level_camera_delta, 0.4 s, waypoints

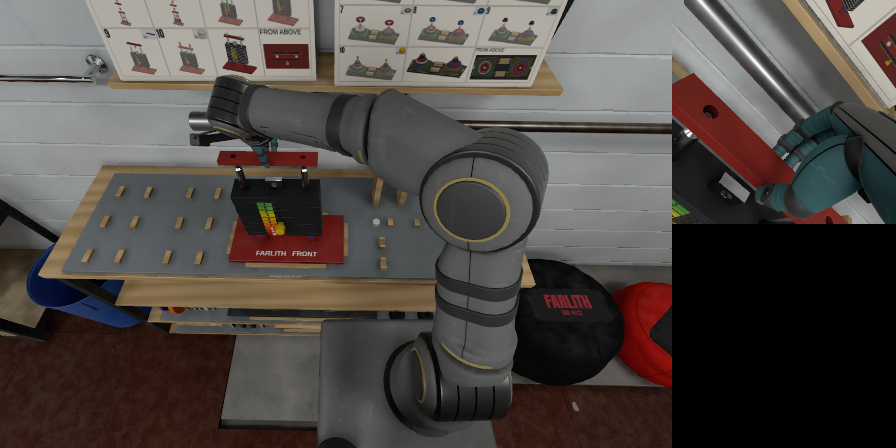R -136 439 444, 1 100 -1, 3 1 100, 23, tips 12 20 104, 18 56 106, 3 57 105. Base. Head 0 57. Camera 787, 0 84 54, 100 0 0

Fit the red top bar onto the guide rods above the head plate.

R500518500500500500485t506539481i498473488m501485492 B500500500
